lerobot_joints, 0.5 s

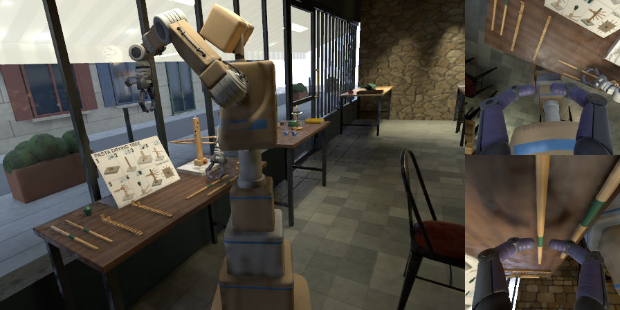R joints 42 65 -101 113 -15 -19 -44, 245 -258 28, 21 43 -88, -90 43 0, 21, tips 0 -20 130, 0 18 130. L joints 143 -13 -133 71 -51 65 -93, 405 48 459, 0 0 -100, 0 -100 0, 22, tips 0 20 130, 0 -19 130. Torso joints 585. Base. Camera -133 1147 582, 17 -94 -28, -98 -16 -8
{"right_j1.pos": 42.4, "right_j2.pos": 64.9, "right_j3.pos": -101.3, "right_j4.pos": 112.7, "right_j5.pos": -15.2, "right_j6.pos": -18.7, "right_j7.pos": -43.9, "right_grip.pos": 17, "right_thumb_x.pos": 0.0, "right_thumb_y.pos": -20.1, "right_thumb_z.pos": 129.8, "right_index_x.pos": 0.0, "right_index_y.pos": 17.6, "right_index_z.pos": 130.2, "left_j1.pos": 143.3, "left_j2.pos": -12.8, "left_j3.pos": -132.8, "left_j4.pos": 71.3, "left_j5.pos": -51.0, "left_j6.pos": 65.5, "left_j7.pos": -92.7, "left_grip.pos": 17, "left_thumb_x.pos": 0.0, "left_thumb_y.pos": 19.6, "left_thumb_z.pos": 130.0, "left_index_x.pos": 0.0, "left_index_y.pos": -18.8, "left_index_z.pos": 130.3, "t1.pos": 585.4, "forward.pos": 0.0, "left.pos": 0.0, "turn_left.pos": 0.0}

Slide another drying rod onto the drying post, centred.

{"right_j1.pos": 41.3, "right_j2.pos": 60.9, "right_j3.pos": -103.6, "right_j4.pos": 105.3, "right_j5.pos": -11.6, "right_j6.pos": -15.8, "right_j7.pos": -45.4, "right_grip.pos": 17, "right_thumb_x.pos": 0.0, "right_thumb_y.pos": -19.1, "right_thumb_z.pos": 129.0, "right_index_x.pos": 0.0, "right_index_y.pos": 19.0, "right_index_z.pos": 130.3, "left_j1.pos": 143.2, "left_j2.pos": -12.7, "left_j3.pos": -132.7, "left_j4.pos": 71.5, "left_j5.pos": -51.0, "left_j6.pos": 65.2, "left_j7.pos": -92.6, "left_grip.pos": 17, "left_thumb_x.pos": 0.0, "left_thumb_y.pos": 19.7, "left_thumb_z.pos": 129.5, "left_index_x.pos": 0.0, "left_index_y.pos": -19.2, "left_index_z.pos": 130.3, "t1.pos": 586.4, "forward.pos": 0.2, "left.pos": 0.1, "turn_left.pos": 0.0}
